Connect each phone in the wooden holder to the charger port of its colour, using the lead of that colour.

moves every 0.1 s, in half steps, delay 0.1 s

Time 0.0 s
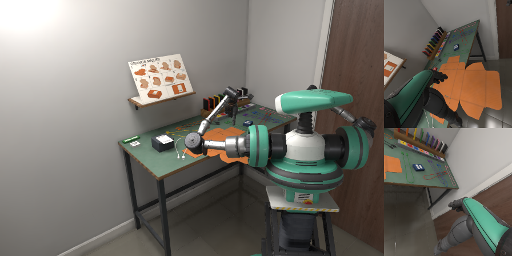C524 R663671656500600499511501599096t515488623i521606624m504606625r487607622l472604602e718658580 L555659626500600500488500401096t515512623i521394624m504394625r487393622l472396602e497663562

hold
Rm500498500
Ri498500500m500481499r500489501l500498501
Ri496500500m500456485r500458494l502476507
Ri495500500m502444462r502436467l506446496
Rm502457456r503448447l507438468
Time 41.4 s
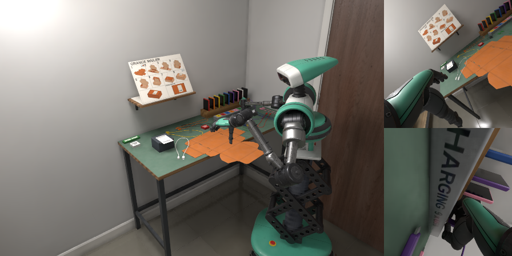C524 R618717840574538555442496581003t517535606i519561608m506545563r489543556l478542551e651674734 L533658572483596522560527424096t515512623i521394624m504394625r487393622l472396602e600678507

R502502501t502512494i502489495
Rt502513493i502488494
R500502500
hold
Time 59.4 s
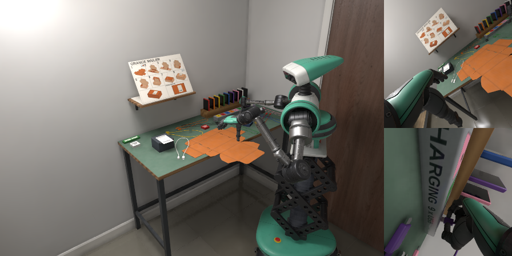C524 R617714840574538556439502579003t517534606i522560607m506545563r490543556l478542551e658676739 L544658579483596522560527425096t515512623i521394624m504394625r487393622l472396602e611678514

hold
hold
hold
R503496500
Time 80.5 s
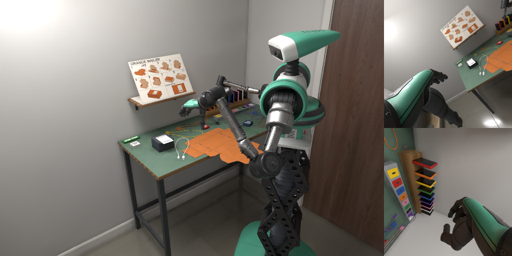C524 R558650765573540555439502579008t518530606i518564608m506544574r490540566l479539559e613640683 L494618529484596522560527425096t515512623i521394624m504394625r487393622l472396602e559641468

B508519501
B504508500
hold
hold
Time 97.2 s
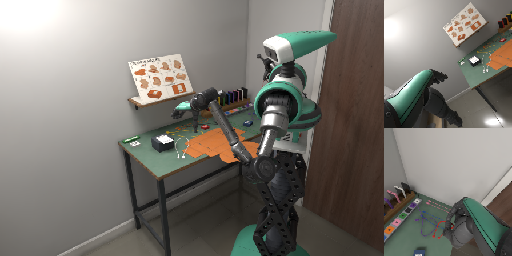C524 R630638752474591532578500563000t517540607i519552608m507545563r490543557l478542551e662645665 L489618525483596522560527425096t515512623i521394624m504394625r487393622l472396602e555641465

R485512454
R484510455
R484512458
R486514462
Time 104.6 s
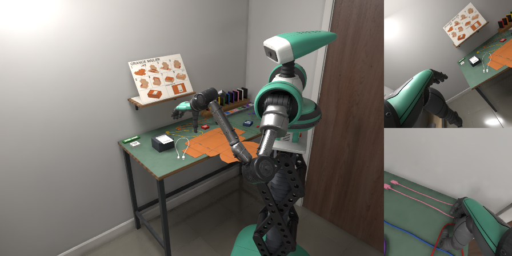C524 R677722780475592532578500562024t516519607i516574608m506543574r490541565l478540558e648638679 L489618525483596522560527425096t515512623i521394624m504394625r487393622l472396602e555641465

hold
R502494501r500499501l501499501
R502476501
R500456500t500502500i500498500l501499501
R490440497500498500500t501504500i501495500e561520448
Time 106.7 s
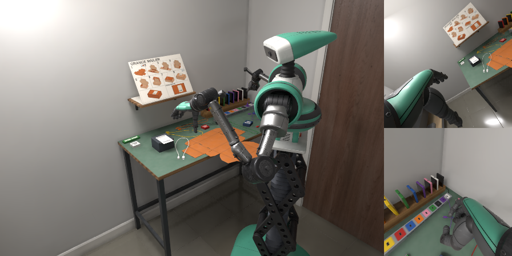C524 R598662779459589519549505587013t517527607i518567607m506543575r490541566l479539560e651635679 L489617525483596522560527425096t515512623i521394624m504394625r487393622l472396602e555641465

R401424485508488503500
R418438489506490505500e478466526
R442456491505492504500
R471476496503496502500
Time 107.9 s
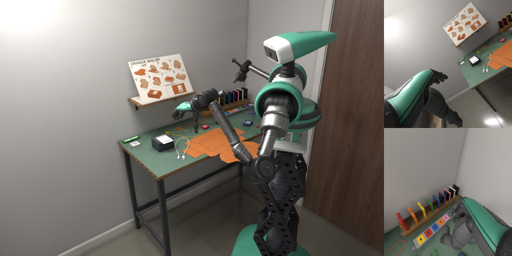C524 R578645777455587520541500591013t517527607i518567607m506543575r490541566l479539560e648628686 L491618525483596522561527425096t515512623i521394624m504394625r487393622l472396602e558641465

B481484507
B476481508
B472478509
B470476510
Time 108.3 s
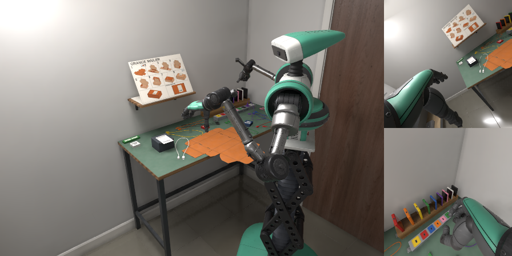C524 R585646780454587519539500592013t517527607i518567607m506543575r490541566l479539560e657628690 L505618526483596521562527427096t515512623i521394624m504394625r487393622l472396602e572641468

B467473511
B464471511
B462469512
B462469513
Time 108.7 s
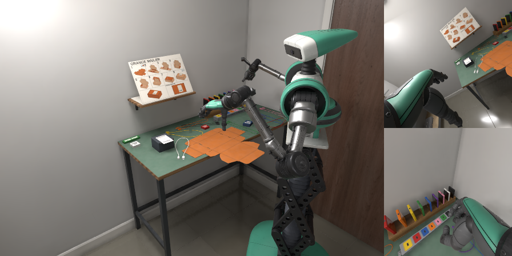C524 R597645784453587518536500593013t517527607i518567607m506543575r490541566l479539560e671628697 L525618528482596521565527429096t515512623i521394624m504394625r487393622l472396602e594641472

B461468514
B460468513
B460468513
B461469513
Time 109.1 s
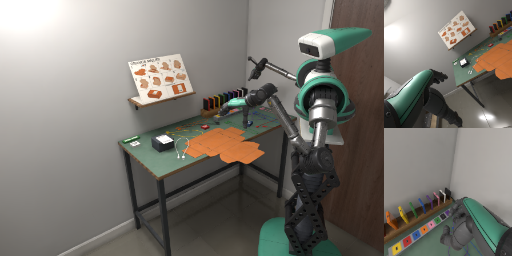C524 R609646790453587516532500595013t517527607i518567607m506543575r490541566l479539560e687628706 L547618531481596520567527431096t515512623i521394624m504394625r487393622l472396602e618641478

B462469513
B464471512
B467473511
B470476510
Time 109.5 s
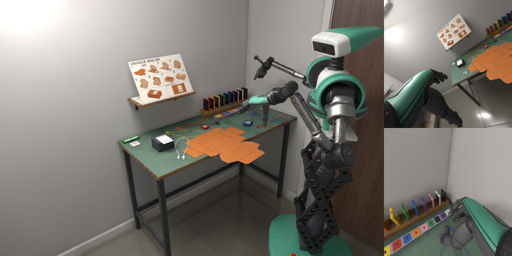C524 R620646796452587514529500596013t517527607i518567607m506543575r490541566l479539560e701628715 L568617535480596519570528434096t515512623i521394624m504394625r487393622l472396602e641641484

B473478509
B477481507
B481485506
B485489505
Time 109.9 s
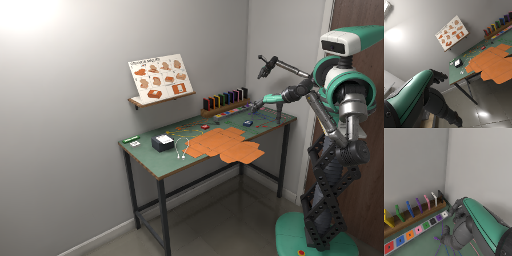C524 R628646800452587513526500596013t517527607i518567607m506543575r490541566l479539560e710628720 L581617538480596519571527435096t515512623i521394624m504394625r487393622l472396602e655641489

B489492504
B494495502
hold
hold
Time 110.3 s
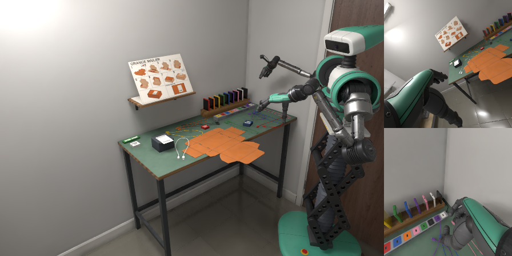C524 R630645801452587512526500597013t517527607i518567607m506543575r490541566l479539560e712628722 L585617539480596518572528436096t515512623i521394624m504394625r487393622l472396602e659641490

hold
hold
hold
hold
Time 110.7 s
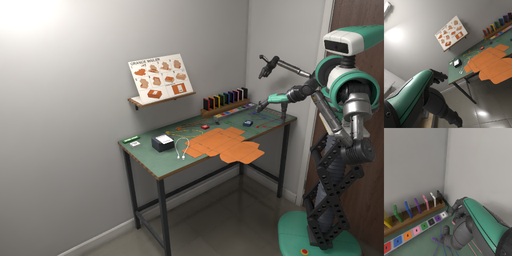C524 R629646801452587513526500597013t517527607i518567607m506543575r490541566l479539560e712628722 L584618538480596519572527436096t515512623i521394624m504394625r487393622l472396602e659641490

R502502501 L502502501
R500510500e489526494 L500510500e499512502
R498524499e480552490 L498524499e495526504
R498538499e477568490 L498538499e493542502
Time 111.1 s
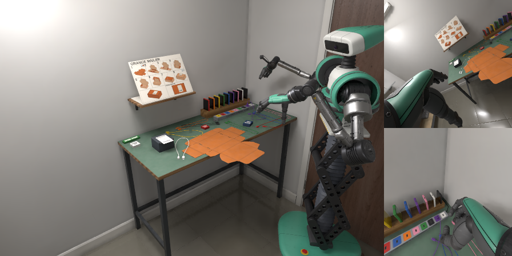C524 R629648801452587512526500597013t517527607i518567607m506543575r490541566l479539560e710634721 L585620538480596518572527436096t515512623i521394624m504394625r487393622l472396602e659644491

R499546502e477572490 L497546500e493550502
R500554500e477576488 L500554500e498556506
R500552500e481570488 L500550500e498554506
R500548500e484562491 L500548500e496550505
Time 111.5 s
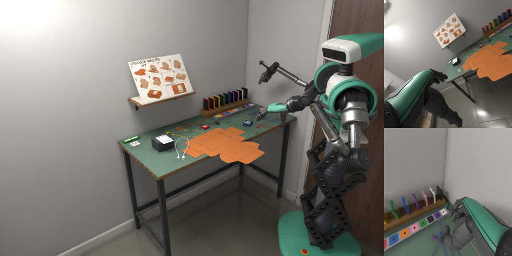C524 R629659801452587512526500597013t517527607i518567607m506543575r490541566l479539560e706649718 L584631538480596519572527436096t515512623i521394624m504394625r487393622l472396602e659655492

R500544500e485558494 L500544500e496546502
R498542499e485556494 L500542500e496546502
R500538500e485552496 L500538500e492542501
R500538500e485552496 L500538500e492542501
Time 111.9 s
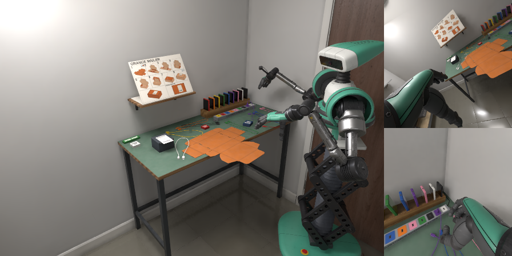C524 R629669801452587513526500597013t517527607i518567607m506543575r490541566l479539560e703661717 L584641538480596518572527436096t515512623i521394624m504394625r487393622l472396602e658665492

R500542500e485554496 L500540500e493544502
R500542500e484556495 L500544500e495546504
R500542500e482556494 L500544500e493546502
R501544498e480558493 L500544500e492548504
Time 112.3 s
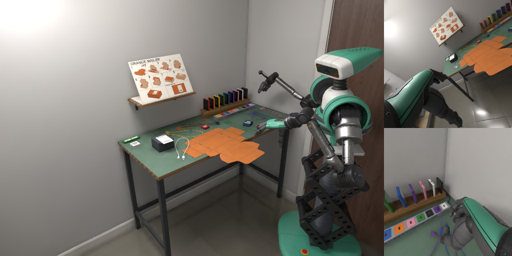C524 R629678801452587513526500597013t517527607i518567607m506543575r490541566l479539560e700673716 L584650539480596518572527436096t515512623i521394624m504394625r487393622l472396602e657675493

R500542500e480558493 L500542500e492546504
R500538500e478556493 L500536500e490544503
R500528500e475552496 L503528500e486538499
R501516498e475540496 L503516500e487526498
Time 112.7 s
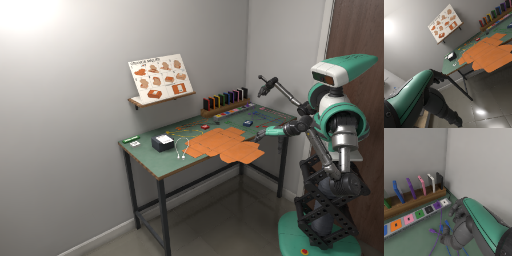C524 R629686801452587513526500597013t517527607i518567607m506543575r490541566l479539560e696685714 L584657539480596519572528436096t515512623i521394624m504394625r487393622l472396602e655685493

Re479522494 Le491512498
hold
hold
hold
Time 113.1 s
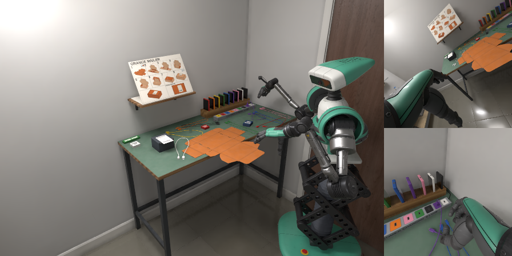C524 R629686801452587513526500597013t517527607i518567607m506543575r490541566l479539560e693688714 L584658538480596518572528436096t515512623i521394624m504394625r487393622l472396602e654686493

R500502500
R499508502
R496526505500500497500
R492550507498500496500
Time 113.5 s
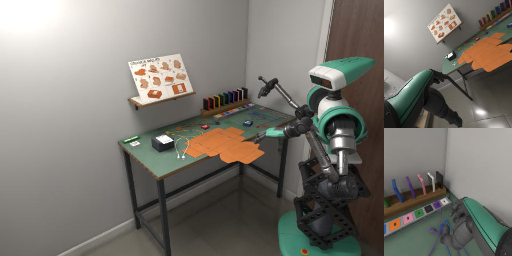C524 R629688801452587513526500597013t517527607i518567607m506543575r490541566l479539560e693688713 L584658538480596519572527436096t515512623i521394624m504394625r487393622l472396602e654686493

R489568512499500494500
R486578515498500493500
R486584515498500493500
R488584513498502493500
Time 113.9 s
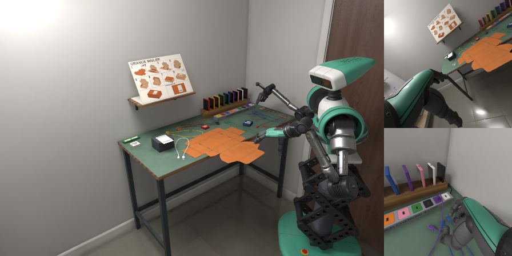C524 R626704804456589511525501597013t517527607i518567607m506543575r490541566l479539560e691690712 L584658538480596519572527436096t515512623i521394624m504394625r487393622l472396602e654686493

R488580513500502493500
R489568512500500493500
R491550508
R495532504
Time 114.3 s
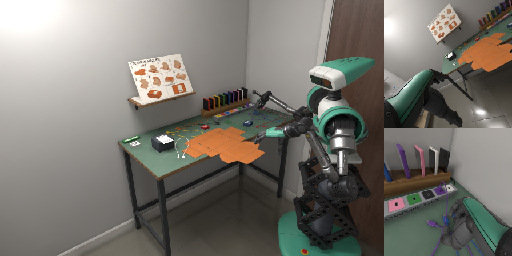C524 R624718806461591510526500597013t517527607i518567607m506543575r490541566l479539560e689691711 L584658539480596519572527436096t515512623i521394624m504394625r487393622l472396602e654686493

R499514502
hold
hold
R478502503498502499500
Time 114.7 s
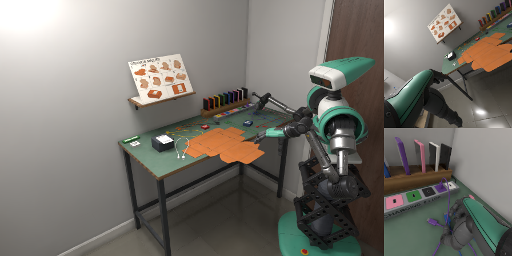C524 R624720807460591511526500597013t517527607i518567607m506543575r490541566l479539560e688691711 L584658538480596519572527436096t515512623i521394624m504394625r487393622l472396602e654686493

R455508506500504497500
R450516507501504498500
R460522507500504500500
R478526503
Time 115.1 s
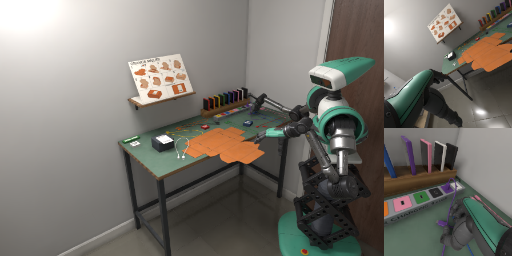C524 R615724808462592511528500596013t517527607i518567607m506543575r490541566l479539560e680687712 L584658538480596518572527436096t515512623i521394624m504394625r487393622l472396602e654686493

R493528500
R500524500
R500516500
L500500500
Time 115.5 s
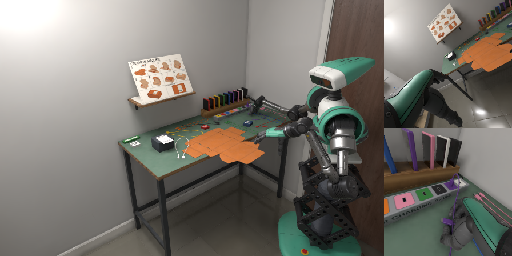C524 R614727808462592512529500596013t517527607i518567607m506543575r490540566l479539560e678687711 L584658538480596519572528436096t515512623i521394624m504394625r487393622l472396602e654686493

hold
R500510500
hold
Rt500502499i500498500
R500508500m500500499l500500499
Rt500505498i500496499m500500497r500500498l500500498
R500506500t501507498i501495498r500500497l501500497
